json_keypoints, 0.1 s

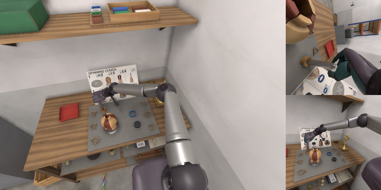R 652 413 170, 58 26 -77, -42 91 -1, 17, tips 15 24 124, 15 68 125, 6 44 74, -10 40 66, -21 39 59. Camera 21 146 912, 65 -7 -75, -11 -99 0
{"arm": {"points": [583.3, 381.7, 263.1, 660.1, 396.6, 170.3, 644.6, 429.7, 170.0], "thumb": [15.4, 24.2, 124.2], "index": [15.1, 67.8, 125.3], "middle": [6.5, 43.7, 74.3], "ring": [-9.8, 40.1, 65.6], "little": [-21.0, 38.7, 59.1]}}

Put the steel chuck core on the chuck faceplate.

{"arm": {"points": [583.8, 382.0, 262.8, 659.0, 399.7, 169.7, 645.9, 427.6, 169.5], "thumb": [15.4, 28.2, 124.2], "index": [15.1, 62.8, 125.3], "middle": [6.2, 43.6, 73.7], "ring": [-9.9, 40.2, 65.8], "little": [-20.7, 38.9, 58.7]}}
